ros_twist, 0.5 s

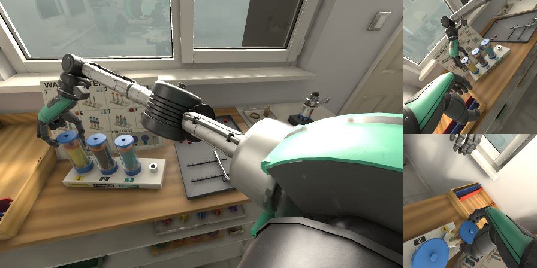R 652 -66 174, 0 0 -100, 18 98 0, 50, tips 16 14 124, 24 80 125, 6 79 125, -10 40 64, -21 39 58. L 497 154 261, -1 0 -100, -58 81 0, 50, tips 15 -14 124, 21 -79 125, 4 -79 125, -12 -80 122, -27 -82 109. Base. Head -45 37. Camera 94 -62 542, 52 -57 -64, -71 -70 5

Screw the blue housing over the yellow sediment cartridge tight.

right_twist: {linear: {x: 0.000, y: 0.000, z: -0.001}, angular: {x: 0.00, y: 0.00, z: -0.70}}
right_gripper: {position: 0.034}
right_thumb: {thumb_x: -0.001, thumb_y: 0.012, thumb_z: -0.003}
right_index: {index_x: -0.001, index_y: -0.008, index_z: -0.001}
right_middle: {middle_x: 0.000, middle_y: -0.008, middle_z: 0.000}
right_ring: {ring_x: 0.000, ring_y: 0.000, ring_z: -0.006}
right_little: {little_x: 0.002, little_y: 0.002, little_z: -0.006}
left_twist: {linear: {x: 0.000, y: 0.000, z: 0.000}, angular: {x: 0.00, y: 0.00, z: 0.00}}
left_gripper: {position: 0.050}
left_thumb: {thumb_x: 0.000, thumb_y: 0.000, thumb_z: 0.000}
left_index: {index_x: 0.000, index_y: 0.000, index_z: 0.000}
left_middle: {middle_x: 0.000, middle_y: 0.000, middle_z: 0.000}
left_ring: {ring_x: 0.000, ring_y: 0.000, ring_z: 0.000}
left_little: {little_x: 0.000, little_y: 0.000, little_z: 0.000}
cmd_vel: {linear: {x: 0.000, y: 0.000}, angular: {z: 0.000}}
head: {pan: 0.00, tilt: 0.00}
